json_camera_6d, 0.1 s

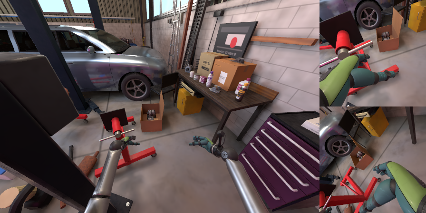R 219 226 703, -86 7 51, 50 -10 86, 96, tips 15 -12 123, 21 106 124, 4 106 125, -13 107 122, -28 104 102. L -212 304 820, 32 69 65, 38 53 -76, 81, tips 68 -30 117, 24 -126 114, 4 -126 121, -14 -118 117, -30 -106 101. Camera 1468, 0 -81 -58
{"right": {"position": [0.219, 0.226, 0.703], "rotation": [-0.113, -0.993, -0.046, 0.500, -0.097, 0.860], "gripper": 0.096, "thumb": [0.015, -0.012, 0.123], "index": [0.021, 0.106, 0.124], "middle": [0.004, 0.106, 0.125], "ring": [-0.013, 0.107, 0.122], "little": [-0.028, 0.104, 0.102]}, "left": {"position": [-0.212, 0.304, 0.820], "rotation": [0.868, -0.490, 0.086, 0.376, 0.534, -0.757], "gripper": 0.081, "thumb": [0.068, -0.030, 0.117], "index": [0.024, -0.126, 0.114], "middle": [0.004, -0.126, 0.121], "ring": [-0.014, -0.118, 0.117], "little": [-0.030, -0.106, 0.101]}}

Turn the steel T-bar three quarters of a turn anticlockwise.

{"right": {"position": [0.218, 0.226, 0.703], "rotation": [-0.113, -0.993, -0.046, 0.500, -0.097, 0.860], "gripper": 0.096, "thumb": [0.015, -0.012, 0.123], "index": [0.021, 0.106, 0.124], "middle": [0.004, 0.106, 0.125], "ring": [-0.013, 0.107, 0.122], "little": [-0.028, 0.104, 0.102]}, "left": {"position": [-0.212, 0.304, 0.820], "rotation": [0.868, -0.490, 0.086, 0.376, 0.534, -0.757], "gripper": 0.030, "thumb": [0.057, -0.103, 0.075], "index": [0.026, -0.141, 0.101], "middle": [0.004, -0.148, 0.107], "ring": [-0.017, -0.139, 0.104], "little": [-0.040, -0.122, 0.086]}}
